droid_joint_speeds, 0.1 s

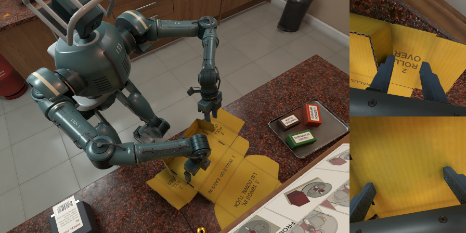R joints 86 8 -95 56 90 -83 48, 571 -47 15, 0 0 -100, 1 100 0, 105. L joints 85 46 -88 105 76 -76 59, 502 163 57, 27 -12 -96, 5 99 -11, 39. Torso joints 262. Base. Camera 713 -310 849, -37 41 -84, 79 62 -5

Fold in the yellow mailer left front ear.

[-0.04, -0.01, -0.01, -0.03, -0.02, 0.03, -0.01, 0.04, -0.03, -0.37, -0.04, -0.10, -0.07, -0.05, 0.27, 0.64, 0.021, 0.000, 0.000, 0.00]
